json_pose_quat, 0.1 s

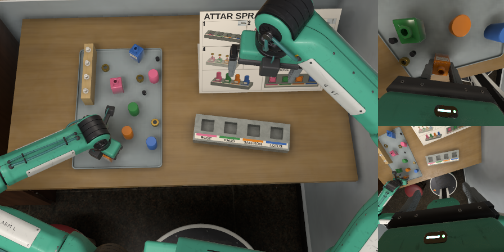R 490 -45 562, 0 1 -100, 0 -100 -1, 110. L 420 354 43, -1 0 -100, -37 -93 0, 38. Base. Camera 101 60 1344, 32 3 -95, 11 -99 0
{"right": {"position": [0.490, -0.045, 0.562], "rotation": [0.003, -1.000, 0.000, -0.002], "gripper": 0.110}, "left": {"position": [0.420, 0.354, 0.043], "rotation": [0.001, 0.982, -0.187, -0.005], "gripper": 0.038}, "base": [0.000, 0.000, 0.000]}

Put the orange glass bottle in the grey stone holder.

{"right": {"position": [0.490, -0.045, 0.561], "rotation": [0.002, -1.000, 0.000, -0.002]}, "left": {"position": [0.420, 0.353, 0.049], "rotation": [0.001, 0.983, -0.186, -0.005], "gripper": 0.026}}
